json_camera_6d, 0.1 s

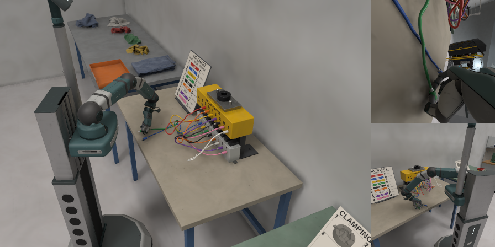R -288 56 2131, -54 76 35, 25 54 -80, 3, tips 17 33 106, 21 58 107, 7 43 71. Base. Camera 2060, -1 -83 -56
{"arm": {"position": [-0.288, 0.056, 2.131], "rotation": [0.802, 0.352, 0.482, 0.245, 0.542, -0.804], "gripper": 0.003, "thumb": [0.017, 0.033, 0.106], "index": [0.021, 0.058, 0.107], "middle": [0.007, 0.043, 0.071]}, "base": [0.000, 0.000, 0.000]}

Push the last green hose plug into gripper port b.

{"arm": {"position": [-0.288, 0.037, 2.119], "rotation": [0.801, 0.352, 0.483, 0.247, 0.542, -0.804], "gripper": 0.000, "thumb": [0.019, 0.044, 0.101], "index": [0.020, 0.047, 0.102], "middle": [0.007, 0.043, 0.068]}, "base": [0.000, 0.000, 0.000]}
